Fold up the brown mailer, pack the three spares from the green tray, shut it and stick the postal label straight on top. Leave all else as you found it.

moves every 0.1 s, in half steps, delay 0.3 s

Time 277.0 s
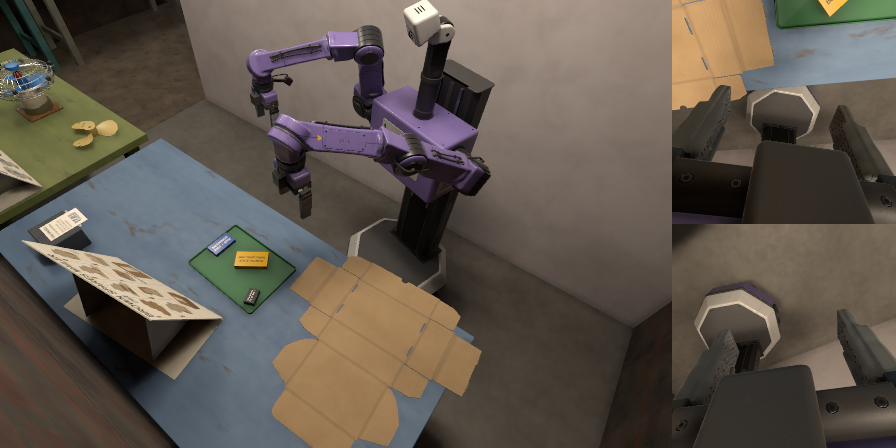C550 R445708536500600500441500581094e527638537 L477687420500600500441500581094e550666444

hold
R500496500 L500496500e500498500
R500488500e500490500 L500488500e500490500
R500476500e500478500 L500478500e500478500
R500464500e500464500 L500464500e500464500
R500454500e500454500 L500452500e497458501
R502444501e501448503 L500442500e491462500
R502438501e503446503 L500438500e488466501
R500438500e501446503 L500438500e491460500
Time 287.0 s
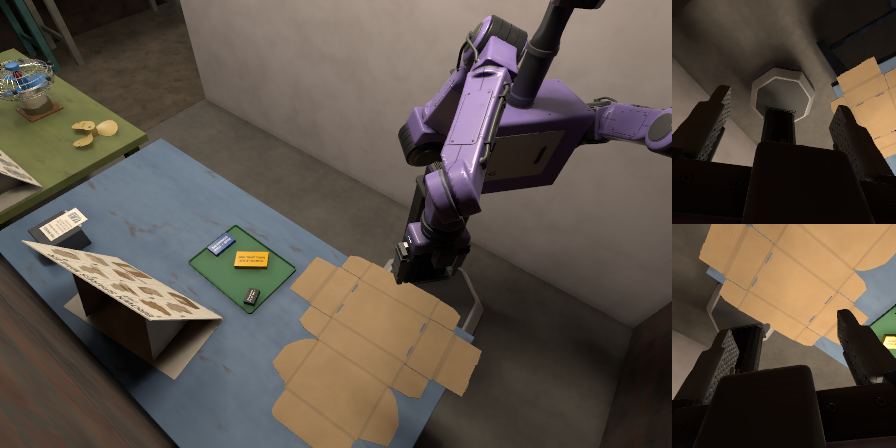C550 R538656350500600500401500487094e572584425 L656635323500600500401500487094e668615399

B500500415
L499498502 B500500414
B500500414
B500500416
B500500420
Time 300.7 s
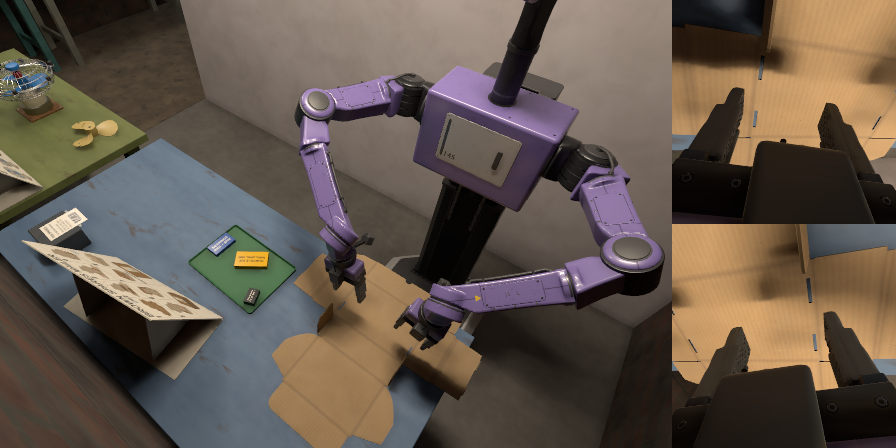C550 R515734385514598488422518560071e488644467 L556734353486598510422482560071e642645346

R534538610511500509500e490496533 L597538562492500488500e536498499
R532534603508500510500e493496525 L592536559494500489500e529502500
R522524572 L563524540495500491500e515500500
L528510520
hold
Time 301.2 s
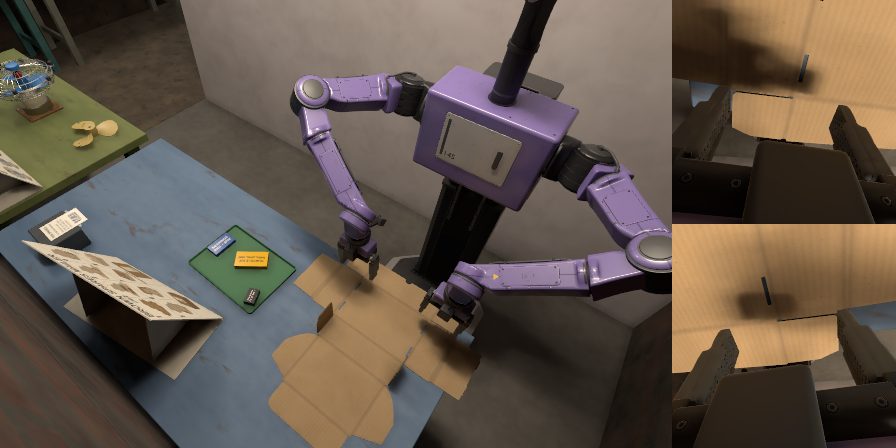C550 R523743410506600495421508561094e485642475 L578743367494600504421493561094e651643345

hold
hold
R501524503 L499524502
R499546506 L499546506
R498556505 L498556505
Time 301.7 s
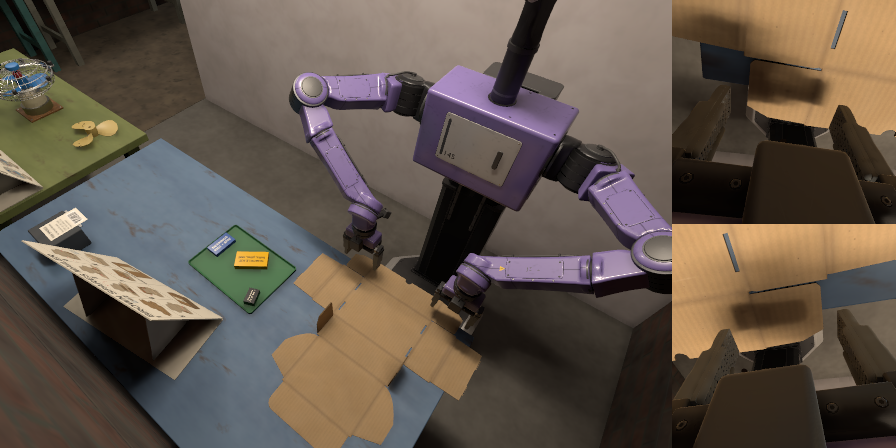C550 R525745416504600496421505562094e485642476 L584745371497600502421496561094e651643345

R498544499 L497546503
R508526493 L492526507e487518499
R516512490 L489510510e489514500
R518506489 L485506513e489510500
R517506488 L487504509
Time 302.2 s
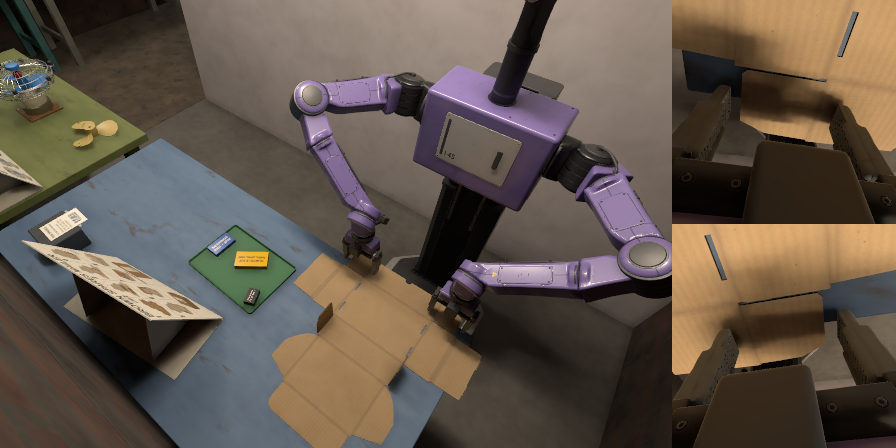C550 R525754417503600497421505562094e485646472 L583754371497600502421496561094e646648345

R511502490 L489500506
R506496492 L492496503
R505488494 L492486503503500503500
R508476493495500496500e495496515 L493476506505500504500
R512462492493500492500 L491462509507500508500
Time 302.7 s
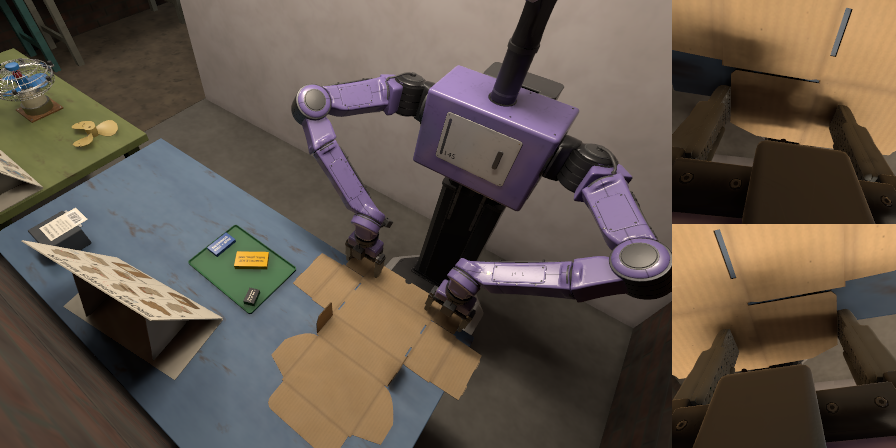C550 R527754416502600498421503562094e486646469 L582754373498600501421497561094e645648345

R515454491491500487500 L488454512509500513500
R519452487486500483500 L482450516512500517500
R521452483485500480500 L479454517515500520500
R524454480484500477500 L476456520517500521500
R523458482481500474500 L477460518520500524500e551510503
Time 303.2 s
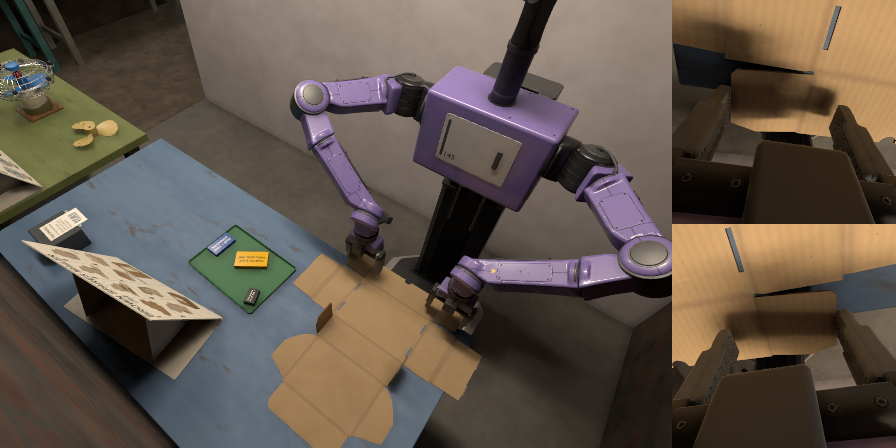C550 R527747415506600495421508561094e485644475 L581747373494600505421492561094e650645345

R509470495481500474500 L490468507519500526500e572518506
R490484508479500473500 L512484492521500527500e595530513
R470512522482500477500 L530510478518500523500
R463536529485500480500 L538536474515500520500
R471554524489500486500 L532556477511500514500
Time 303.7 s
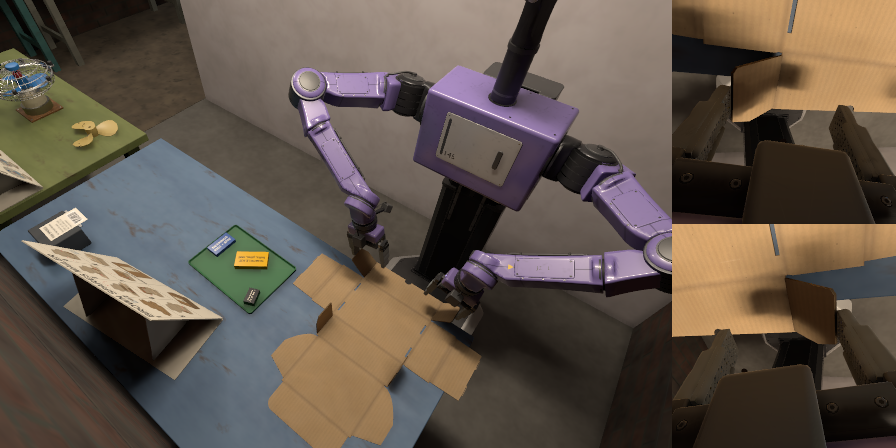C550 R530738413521596483424527559094e482644488 L578738375479596516424473559094e663646346

R482558511493500492500e498536519 L517560486507500510500
R499540497497500497500e500524496 L499540497e500520500
R512516488 L485514509e483508494
R526490481 L473490521
R535480476 L468480527
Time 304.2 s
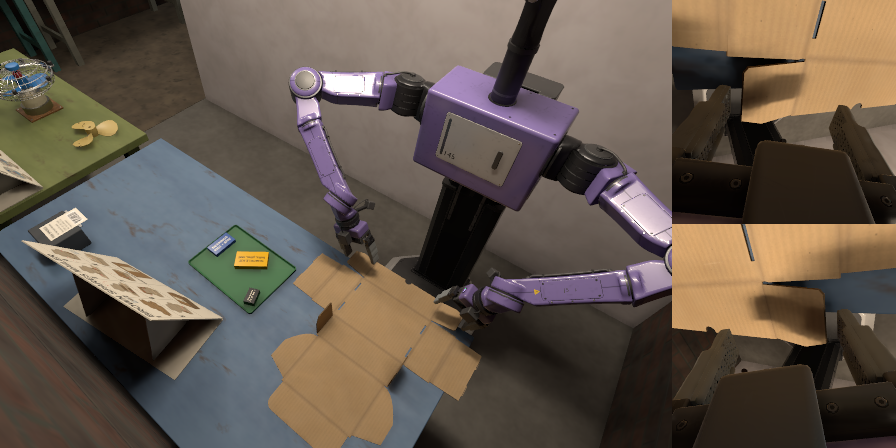C550 R524747418533591474428542555094e482653498 L584747371467591525428458556094e673654348

R540468470503500503500 L462468531498500495500
R544462465506500507486 L455462532493500490486
R550464461507500510500 L449466536492500490500
R557476458505500509480 L443476542494500493467e421480490
R553502460505500504500 L449502540498500495500e428500494
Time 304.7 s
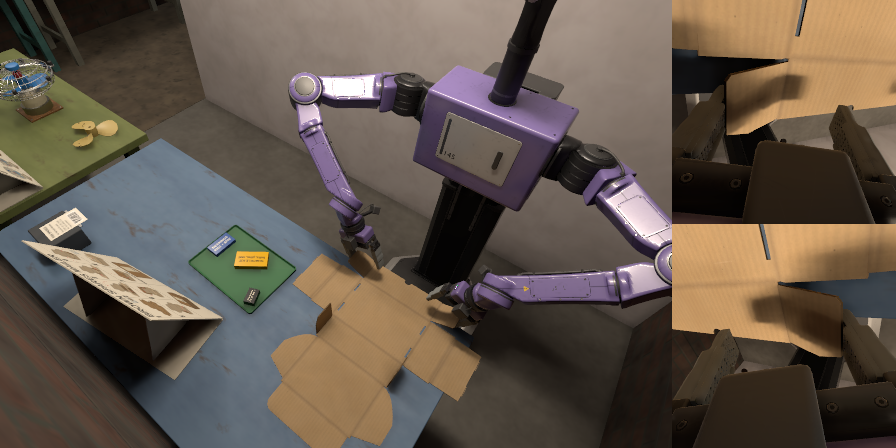C550 R531744413532592475428540556092e482649490 L578744376469592524428460556094e664650346

R543520464502500501485 L455520532501500498485
R530536476 L470536524
R522542486498500499495 L481544518501500503495
R512546492e506534476 L489546510
R506542496 L494542504
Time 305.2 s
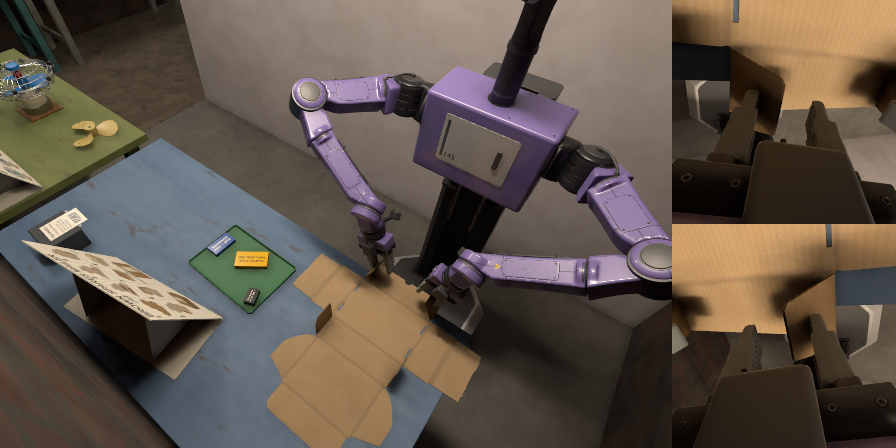C550 R541742404527594479426534558045e485647473 L567742384474594521425467558045e648649345

R501530498 L497530501
R498510499 L500510500
R495464502501500503500 L503464497497500497500
R487422501505500504505 L506422487496500494505e524458500
R459402488507500510500 L499402458493500490500
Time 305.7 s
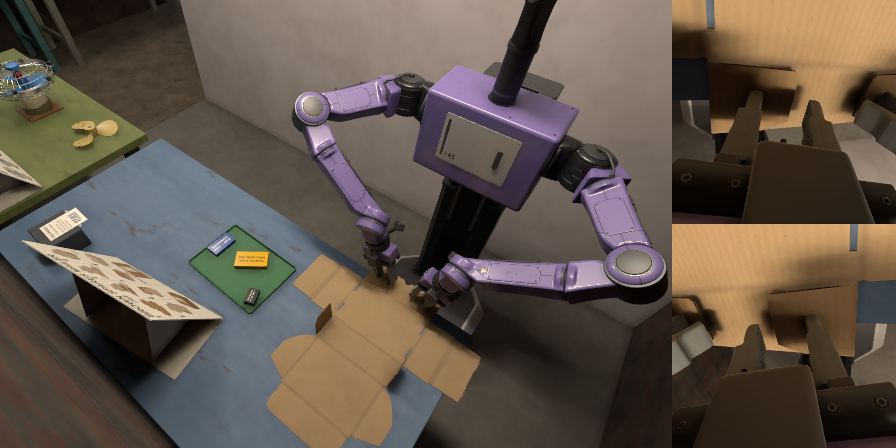C550 R544750403527594479426534558040e486652470 L565750386473594521426466558039e644653345

R434416477508500512508e501452516 L495416429492500490508
R406446464511500514500e500470509 L491446399489500486500
R387474464513500515513e501486503 L495474381490500484514
R377504486513500515500e496500509 L518504379490500484500
R379526515511500514514e492510523 L547526387490500484514
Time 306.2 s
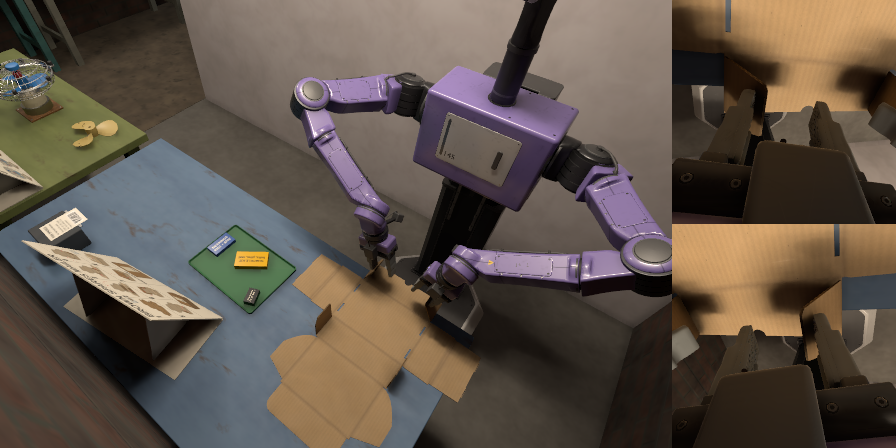C550 R535735401521596482424527559053e486642473 L565735378478596516424473559052e648643345

R381540538511500514500e488514536 L571538396489500486500
R384542546509500515514e490518533 L578542401489500486514
R384544548509500515500e491516529 L578544401489500486500
R390542544509500513500e493514525 L572544405491500487500
R422532531e496512514 L549530435493500490500
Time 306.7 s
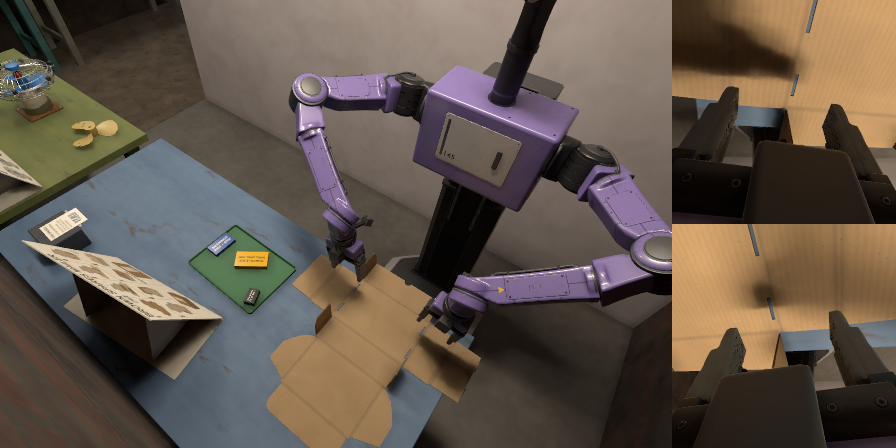C550 R508738401511599492422514561093e484644478 L573738351490599508422487561093e653645345

R465514515504500506500e498510504 L525514470
R492502503501500503500
hold
hold
hold
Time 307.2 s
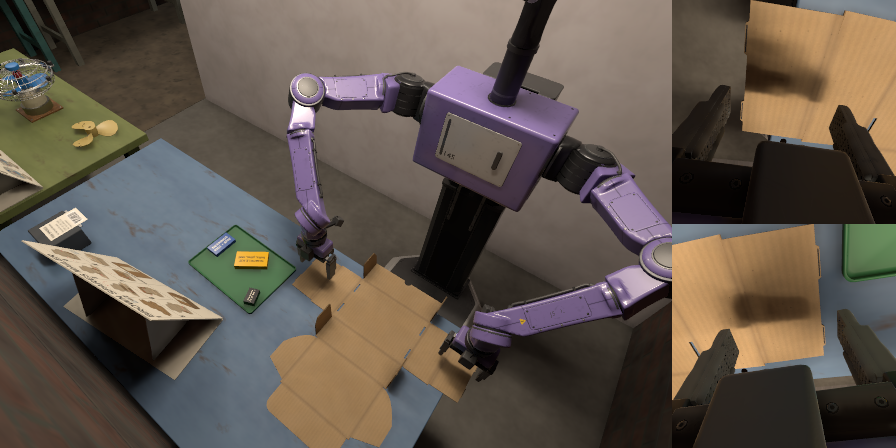C550 R491745409504600497421505561094e483646482 L584745336497600503421496561094e657647345

hold
R498524495 L495524496
R495546491 L493546492
R497556492 L493556492
R499544493 L493546497
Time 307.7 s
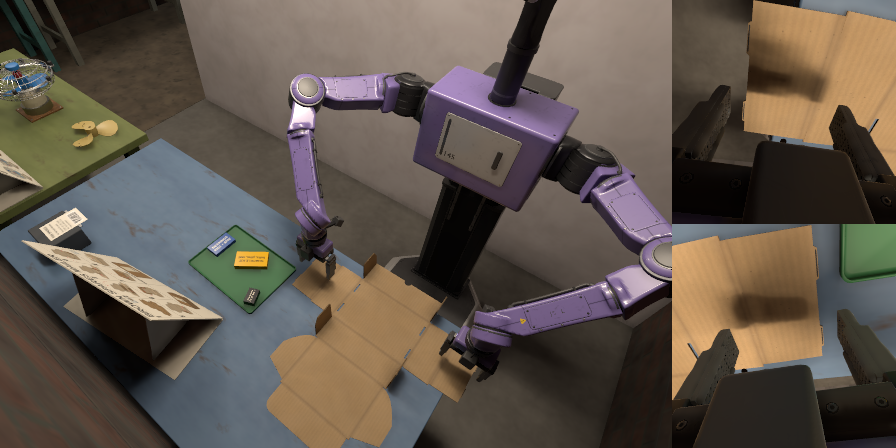C550 R491745409503600497421505561094e483646481 L584745336497600503421496561094e656647345

R508526493 L491526505
R515510491 L488510512
R518506489 L487504514
R516506490 L488502508
R511500490 L492500503
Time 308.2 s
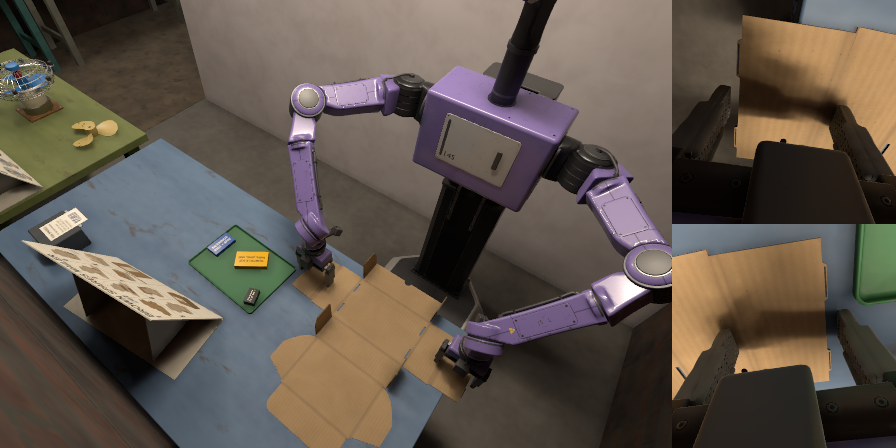C550 R490754407503600498421504561094e484650476 L582754336497600503421496561094e651651345

R510496493 L495494502e504502500
R510486493e497500512 L495484502
R510474493495500496500 L493472506503500503500
R512460492493500492500 L490460508505500509500
R516450490491500487500 L485450513509500513500
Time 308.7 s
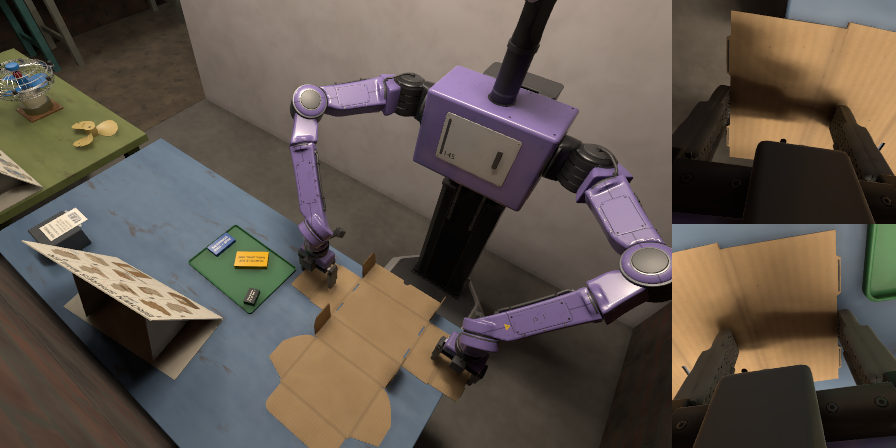C550 R492754406502600498421503561094e484650475 L581754337498600502421497561094e651651345

R523444484486500483500 L479446517512500517500
R530444478485500480500 L473446521513500519500
R536446474483500479500 L466446526515500520500
R537450473484500477500 L466450526517500521500
R517462488483500479500 L487462509517500521500
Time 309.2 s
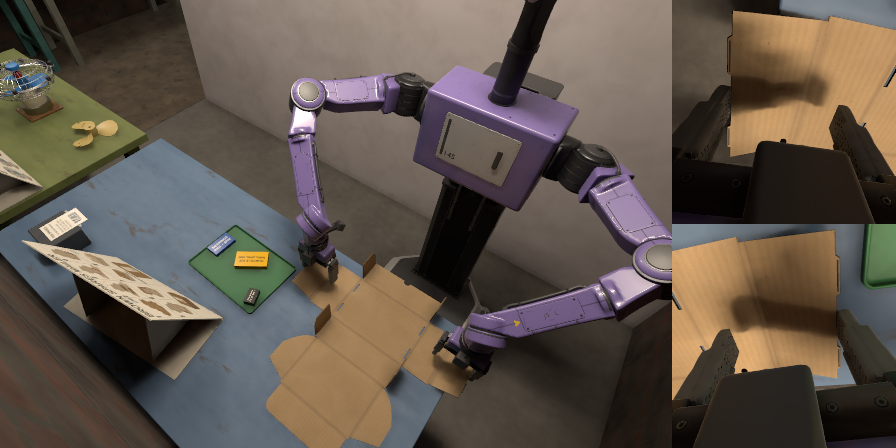C550 R493744405508599493422511561094e483646481 L579744338491599507421489561094e656647345

R488478508485500480500e492518556 L512478488515500520500
R463510527488500483500e492534556 L537512471512500517500
R453544536491500487500 L549542465509500513500e545538507
R459570532492500490500e497530525 L542570471507500510500e528544506
R474576519493500490500e499540506 L526576481506500507500e507544503
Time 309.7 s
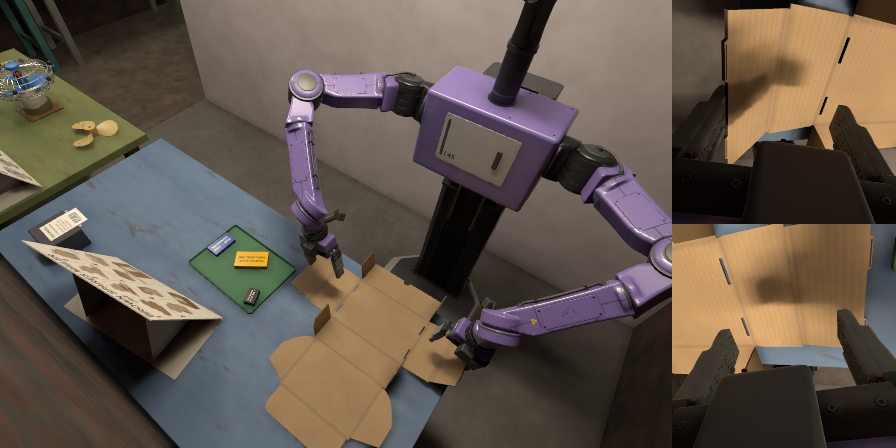C550 R496736403523596481424529559094e482648490 L577736340477596518424471559094e665648346

R495552502 L504554495504500506500
R513522491 L487522509501500503500
R527490479501500503500 L473488521498500499500
R538476474506500507486 L465472528494500493486
R538466469512500517500 L463466529486500483500
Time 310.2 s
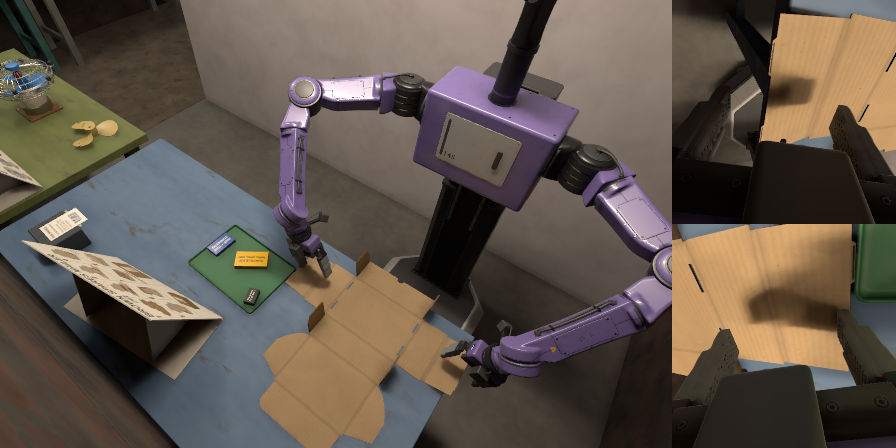C550 R490748407530593477427537557094e482655492 L583749335471593523427463557094e667656347

R537466473521500527465 L466468526479500473461
R526476481525500533500e514456431 L474476519475500467500
R514486489526500536471 L483486512474500464472
R497498501522500530500 L498496499476500470500e443472500
R487502509516500523500 L511502490482500477500
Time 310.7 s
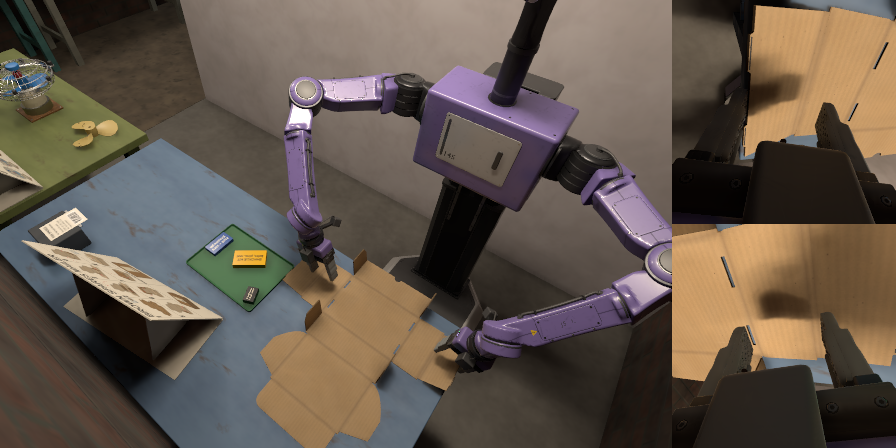C550 R498743402518597486423523560050e483647481 L576743341482597514423477560050e656648345

R486504511509500513500 L514504489491500487500
hold
L503500499
R499500502500500500492 L500500500500500500492
R500498500
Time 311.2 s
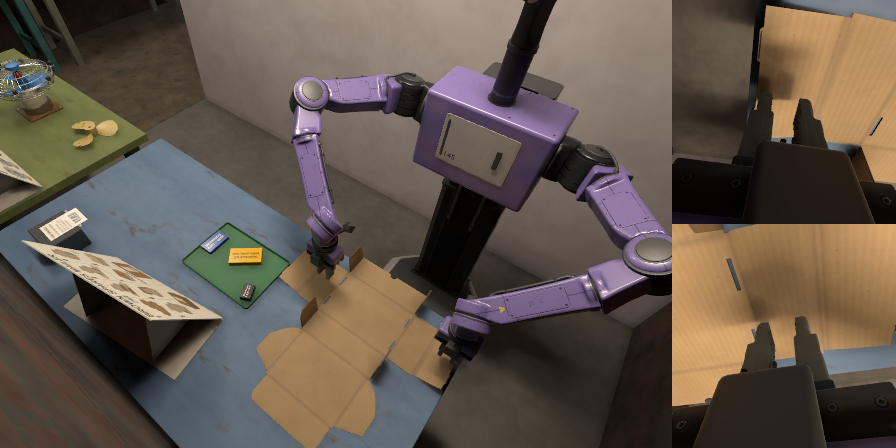C550 R497742402500600499421501561022e485643473 L576742340500600500421500561022e648644345

R500498500 L500498500
hold
hold
hold
R500500500500500500486 L500500500500500500486
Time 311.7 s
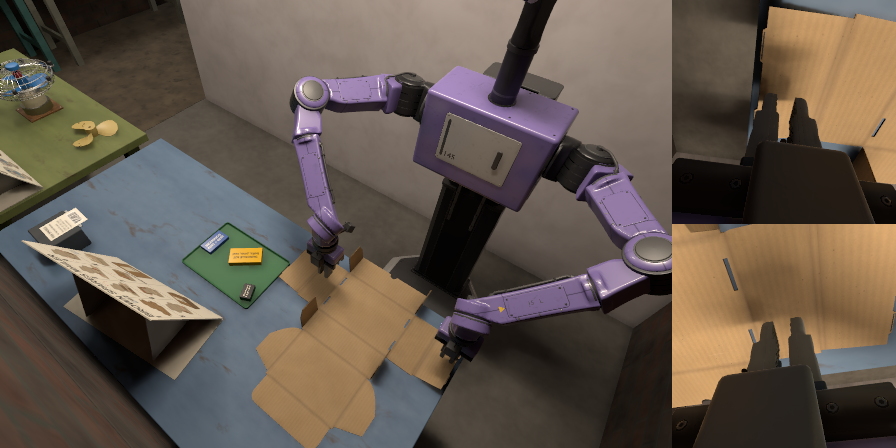C550 R497742402500600499421500561014e486643473 L576742340500600500421500561014e648644345

hold
hold
hold
R500490500 L499490502
R503474499 L497476503
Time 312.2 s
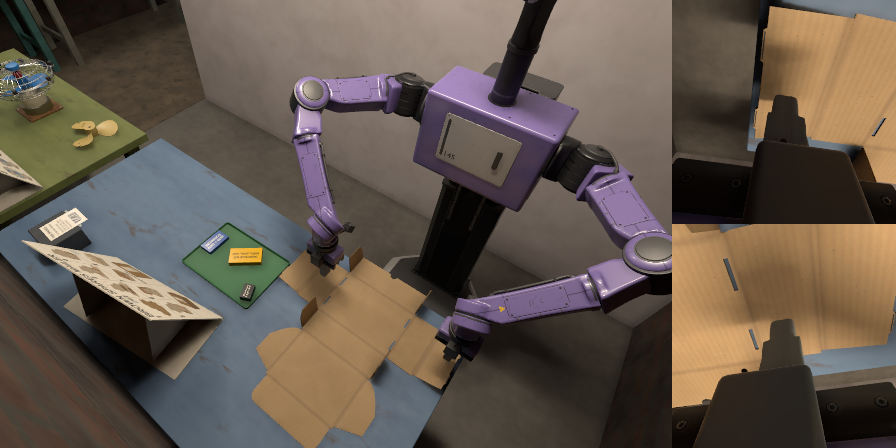C550 R497742402500600499421500561000e486643473 L576742340500600500421500561000e648644345

R507458494 L493458506
R513448491 L489448510
R519444487 L483442514e500472504
R525446483e507476494 L476444520e489478504
R530450476e508482486 L470450524
R537456473 L463458527
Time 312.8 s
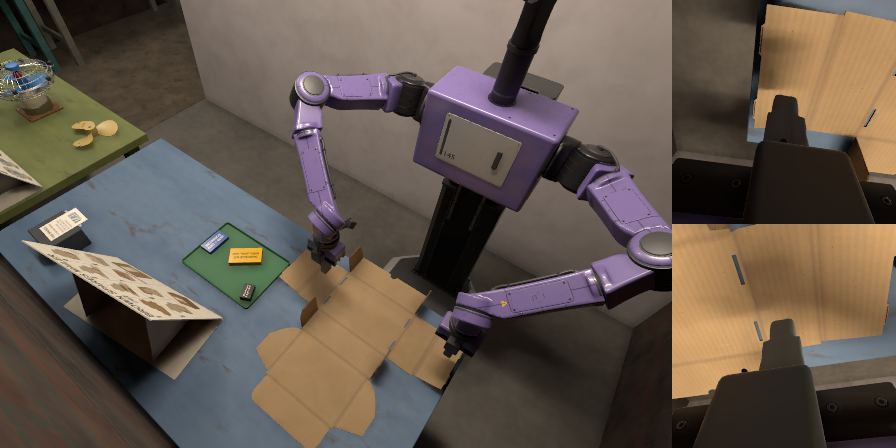C550 R498735401500600499421500561000e486638474 L575735342500600500421500561000e648639346

R540464470 L460466530
R542472471 L457472531
R537480473 L465482528
R524488480 L476490520
R511496490500502500530 L487496509500500500530
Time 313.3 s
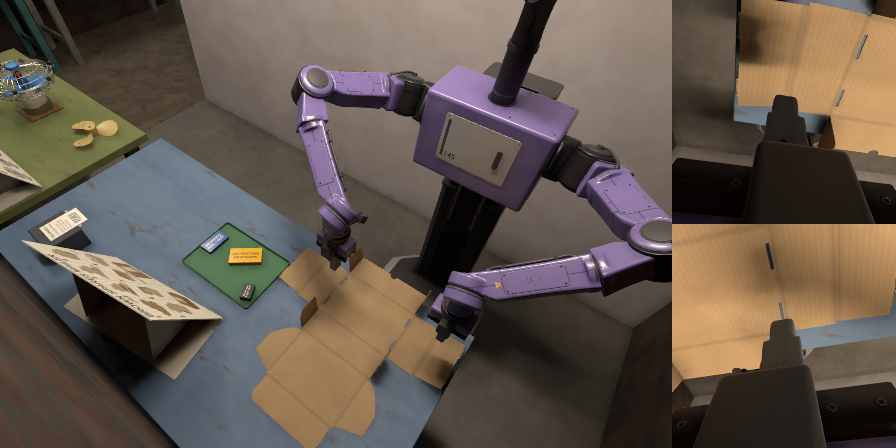C550 R506724395500600499421500561000e489633469 L567724347500600500421500561000e642634348

hold
hold
hold
hold
hold
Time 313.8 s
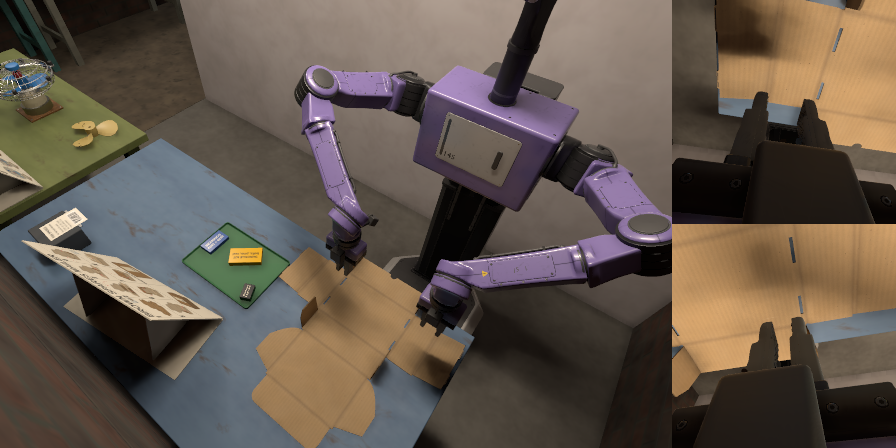C550 R510722392500600499421500562030e491632466 L563723351501600500421500561030e639633348

R510468502499490502500 L499472502500510500500e509496500
R521442503498480505505 L497450503500520500500
R536446503493466510500e502474514 L493456506500534500500
R549480507492456514500e503490503 L492486507500544500497
R554508507490450513503 L491512509500550500500
R556518503490448513506 L489522506500552500500
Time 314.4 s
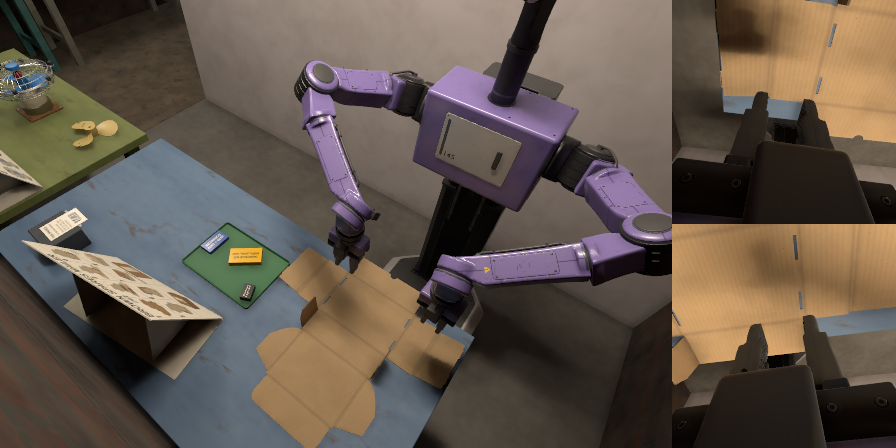C550 R513715392497600497415499553035e491628468 L562716351500600500428500569030e640632349

R556520503489448515500 L489526506500552500500
R559520505491448516503e506506483 L490528508500552500500e490528493
R558520507491448516500e505510480 L489528510500552500500e489532495
R559522505489448515503e505512480 L489528510500552500497
R557526504489446515500e508512477 L490528508500552500500
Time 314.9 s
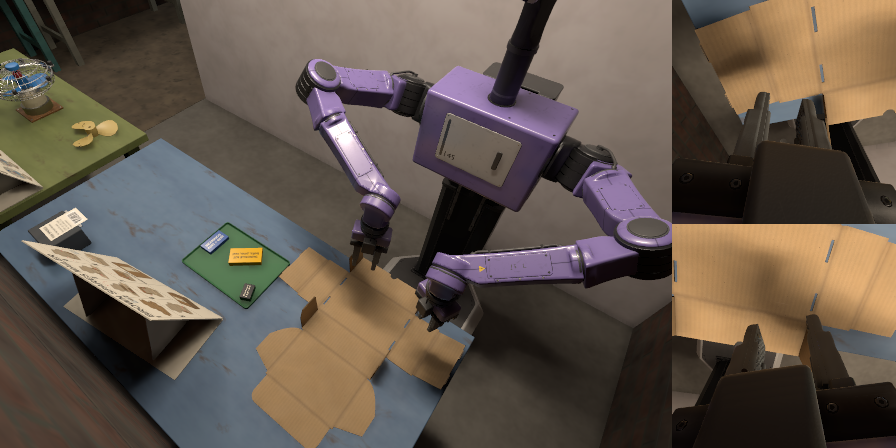C550 R526718393488598486402490516044e492628465 L560721353501600500462500592027e638636348

R559532505489446515500e511516472 L490528508500552500496
R559538505491448516500e510522467 L490528508500550500500
R561544506489448515500 L490528508499550502500
R559550505490448513500 L490528508500550500500
R559554505490448513504 L490528508500552500500
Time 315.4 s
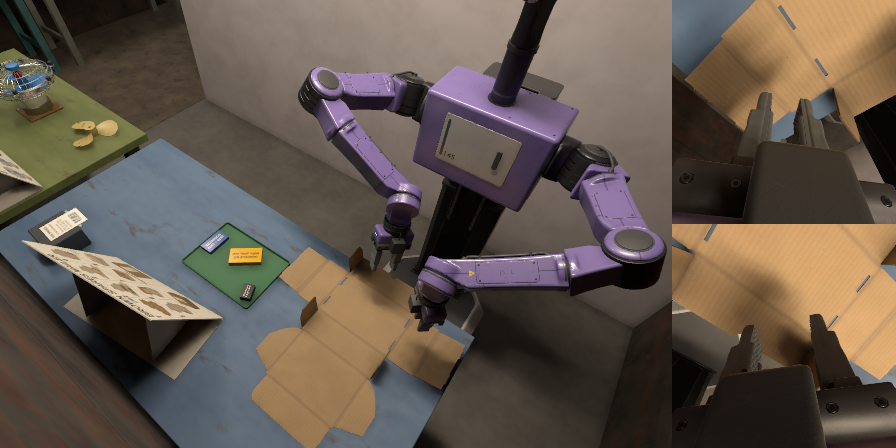C550 R539725394485595473406478475047e494632459 L557727355501600500502500600023e635643347

R561556506489448515500 L490528508500552500497
R561556506489448515500e521546459 L490528508500552500500e491530500
R561556506489446515500e522548462 L490528507499552502500
R559554505490450513500e523548464 L490526507500548500500
R540536503493466510500e515532476 L493518506500532500500
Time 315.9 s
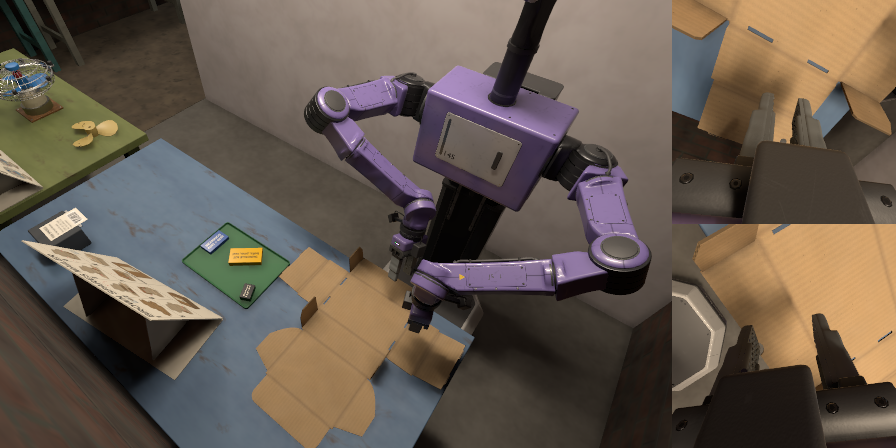C550 R553737395488591460426465442051e498640450 L555734357501600500542500591020e632648347

R519516502e510516487 L496508505500516500500
hold
L500500500
hold
R496494500501502498504 L501500498500496500507
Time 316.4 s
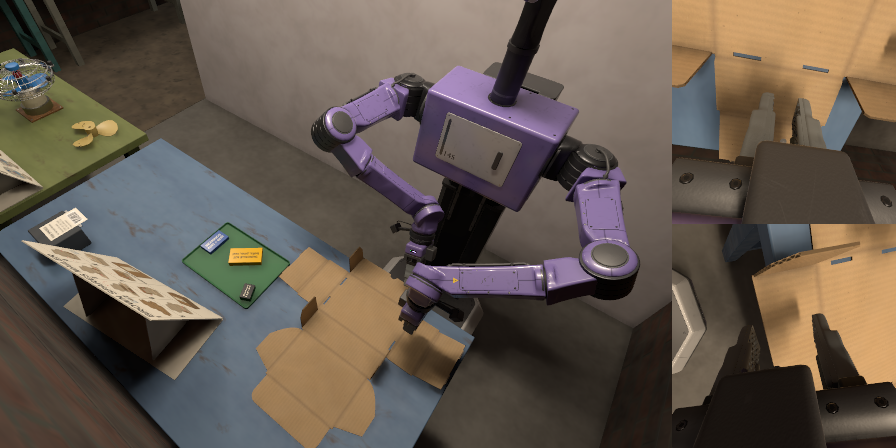C550 R561744396492588453444457429051e502646445 L553737358501600500562500579020e631652348

R473460505502514495500 L510498493502482501500
R449426512504528491505 L517496488502466501513
R423416520508542486500 L523494484502454501500
R407432526511550485503e451446590 L524494487500450500507
R397456528512554483500 L524496485500450500500e524490496
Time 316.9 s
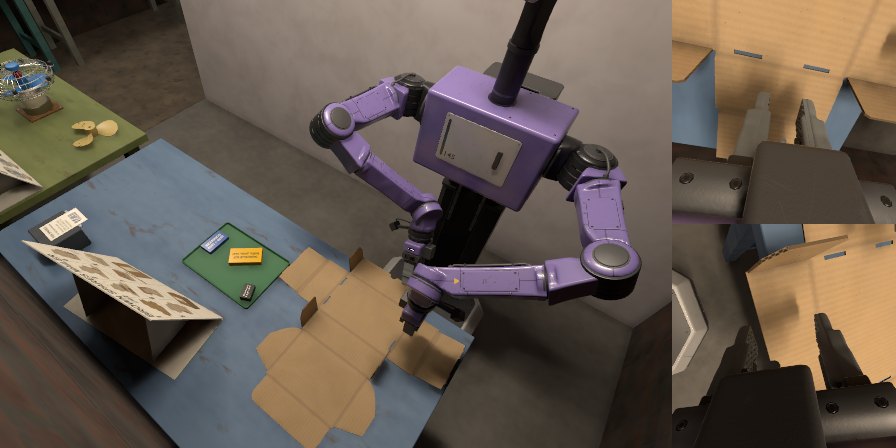C550 R557738396491589455438460433060e499641449 L555737357500600500554499584035e633652347

R394474526513556482504 L523498484502450501508e524494496
R393484528513558482500 L523498482502450501500e524496496
R395486529513558482505 L523498482503452499507
R397490528512558483500 L525502483503452499500
R399492524513558482505 L524504485502452501507
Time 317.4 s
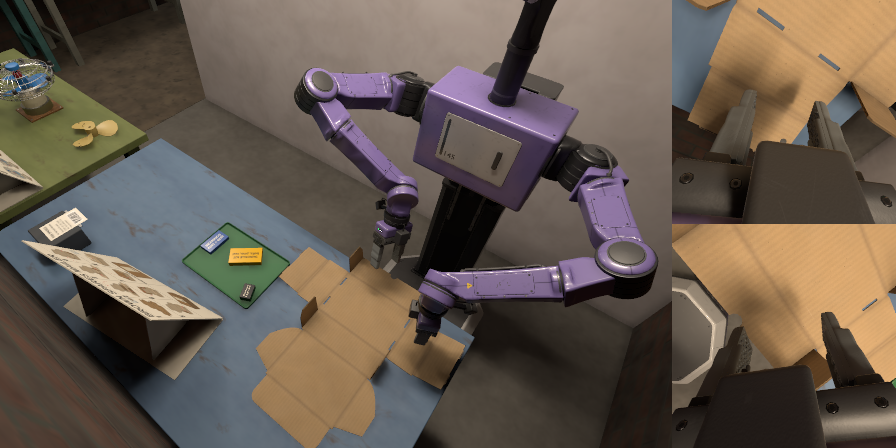C550 R534728402488594467411475461067e489633470 L560736353499600501517499599050e638649346

R402500522513556482500e486508560 L523506484502450501500
R405504521513556482506e490510550 L523508482500450500508
R410510519512556483500e492514538 L523510482501452498500
R411510517512556483505e494510528 L525512483503452499507
R412510515512556483500e495510520 L524514485502452501500
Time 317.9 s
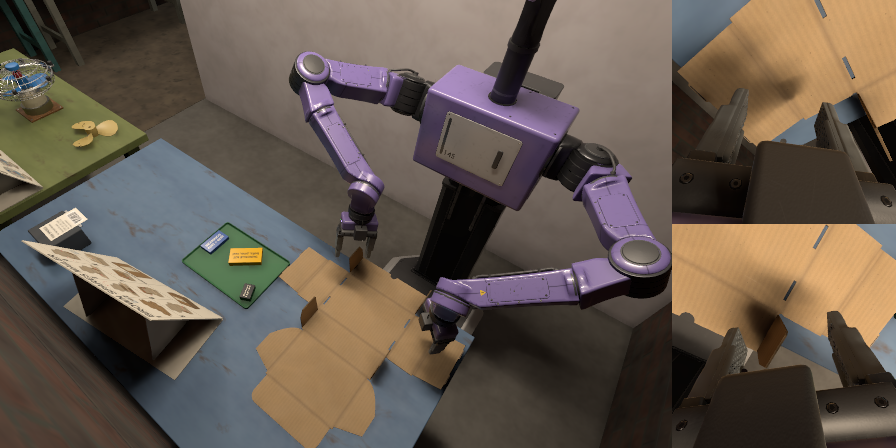C550 R512727408490598481400491503083e485633485 L566737349499600502478498598072e643647345

R412512515512556483505e496512514 L523516484502450501508
R412520515512556483500e496516509 L523518482500450500500
R416534517512552483500 L523516482500452500507
R431568517508538488500 L523518482502452501500
R452594513505524494500 L523520484502454501500
